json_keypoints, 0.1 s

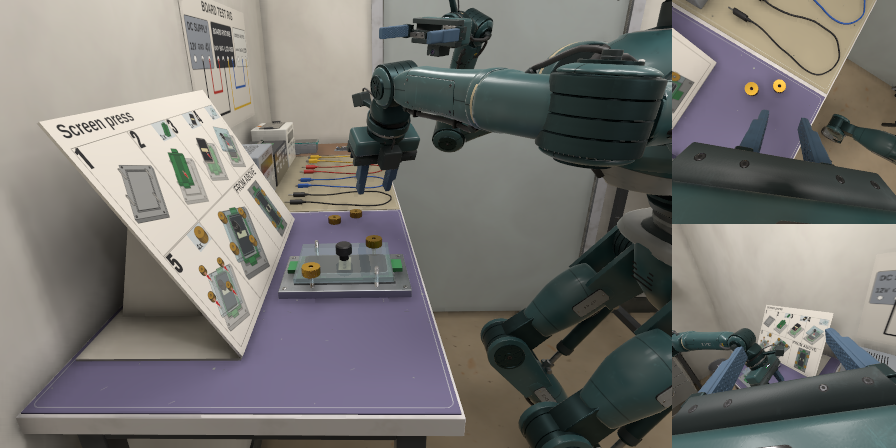R 438 -96 343, 76 65 -7, 65 -75 13, 110. L 509 11 86, 14 -46 -88, -95 -30 0, 42. Base. Camera 543 748 304, 5 -93 -37, -100 -4 -4
{"right": {"points": [347.5, -173.7, 351.4, 395.9, -47.2, 334.6, 480.8, -144.2, 351.5]}, "left": {"points": [491.5, 66.1, 191.0, 479.2, 1.7, 85.8, 538.3, 20.2, 85.8]}, "base": [0.0, 0.0, 0.000]}

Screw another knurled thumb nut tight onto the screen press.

{"right": {"points": [347.4, -173.9, 351.5, 395.8, -47.4, 334.7, 480.7, -144.4, 351.6]}, "left": {"points": [470.9, 42.7, 180.3, 486.3, -27.6, 79.4, 535.1, 10.4, 79.4]}, "base": [-0.1, 0.1, 0.000]}
